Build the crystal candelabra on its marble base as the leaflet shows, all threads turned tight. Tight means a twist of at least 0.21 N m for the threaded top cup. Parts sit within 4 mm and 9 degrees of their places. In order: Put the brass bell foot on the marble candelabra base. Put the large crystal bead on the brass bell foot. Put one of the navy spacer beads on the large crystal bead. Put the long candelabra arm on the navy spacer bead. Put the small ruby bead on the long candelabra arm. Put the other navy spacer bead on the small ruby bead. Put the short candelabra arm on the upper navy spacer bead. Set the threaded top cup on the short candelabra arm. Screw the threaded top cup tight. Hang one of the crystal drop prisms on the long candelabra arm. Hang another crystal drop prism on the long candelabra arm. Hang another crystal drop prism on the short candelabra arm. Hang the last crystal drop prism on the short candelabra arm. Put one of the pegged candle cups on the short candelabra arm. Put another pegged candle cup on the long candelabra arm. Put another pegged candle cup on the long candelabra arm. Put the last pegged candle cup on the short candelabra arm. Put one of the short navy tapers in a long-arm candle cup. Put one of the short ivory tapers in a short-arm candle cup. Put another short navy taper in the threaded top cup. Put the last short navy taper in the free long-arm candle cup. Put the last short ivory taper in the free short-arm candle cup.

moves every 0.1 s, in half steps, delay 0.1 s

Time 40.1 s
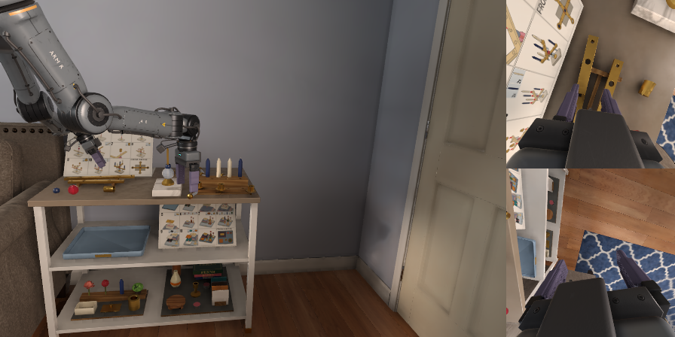C514 R452586532500600500559500419094e407517455 L331598638543589514533499406044e317523549

L478512505500504500500
L490506502
L494504501
hold
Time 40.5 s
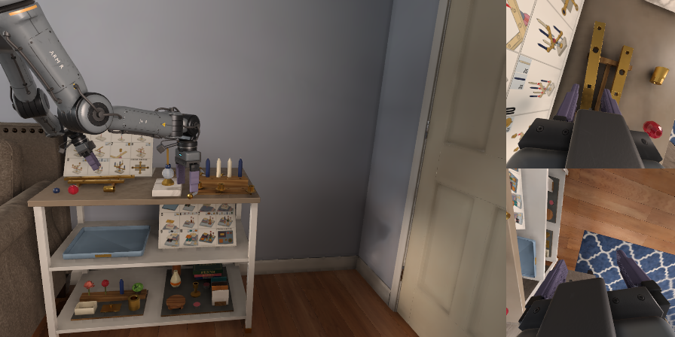C514 R452586532500600500559500419094e407517455 L325601639544589513529499404044e311521554

hold
hold
L506508502
L510518503
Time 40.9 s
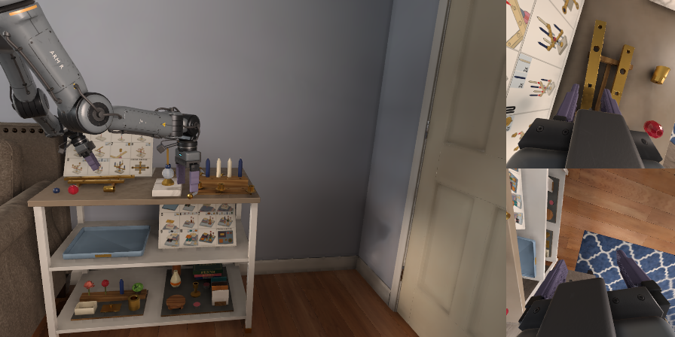C514 R452586532500600500559500419094e407517455 L325602639544589513529500404044e310521554

L516528505
L521536506
L519536505502502501500
L513530503
